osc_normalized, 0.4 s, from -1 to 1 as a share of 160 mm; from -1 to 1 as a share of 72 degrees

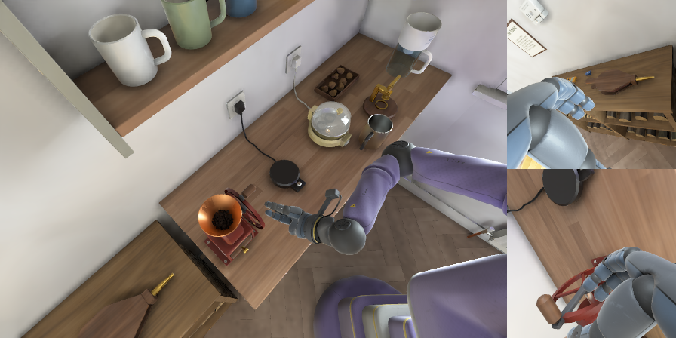R 522 -360 240, 91 -41 0, -6 -13 -99, 42, tips 16 11 106, 26 69 107, 7 69 107. L 528 -29 354, 0 0 -100, -100 0 0, 83, tips 17 11 104, 26 -92 107, 7 -92 107. Camera 537 -139 857, 4 -48 -88, -100 2 -5

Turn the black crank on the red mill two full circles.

[0.206, -0.182, -0.008, 0.000, 0.000, 0.000, -0.03, 0.000, 0.000, 0.000, 0.000, 0.000, 0.000, 0.000, 0.000, 0.000, 0.003, 0.000, -0.002, 0.000, 0.000, 0.000, -1.00, 0.000, 0.000, 0.000, 0.000, 0.000, 0.000, 0.000, 0.000, 0.000]
